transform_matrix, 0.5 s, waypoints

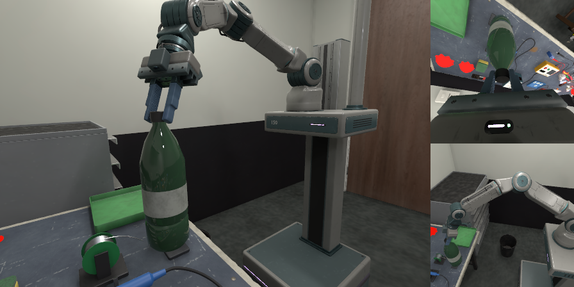R 776 170 1014, 38 24 -89, -55 84 -1, 30. Camera 910 552 1028, -55 -82 -18, -82 56 -4
matrix: -0.746 -0.547 0.381 0.776 -0.494 0.837 0.236 0.170 -0.448 -0.012 -0.894 1.014; gripper: 0.030

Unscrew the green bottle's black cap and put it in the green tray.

matrix: -0.507 -0.827 0.241 0.775 -0.748 0.562 0.354 0.169 -0.429 -0.001 -0.903 1.002; gripper: 0.020
